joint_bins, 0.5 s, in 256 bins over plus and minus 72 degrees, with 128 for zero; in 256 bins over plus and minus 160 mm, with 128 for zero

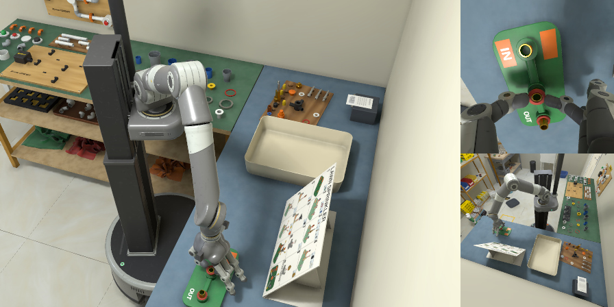R joints 59 49 -12 94 2 39 -53, 275 -563 52, -2 -7 -100, 84 -55 3, 26, tips 0 -26 158, 30 106 172, 0 23 160, -30 101 173. Torso joints 828. Base. Camera 337 -1371 1413, 0 70 -71, 100 -1 0

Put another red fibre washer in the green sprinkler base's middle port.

129 131 129 127 129 125 128 18 128 128 128 128 128 128 128 128 128 128 128 128 128 128 128 128
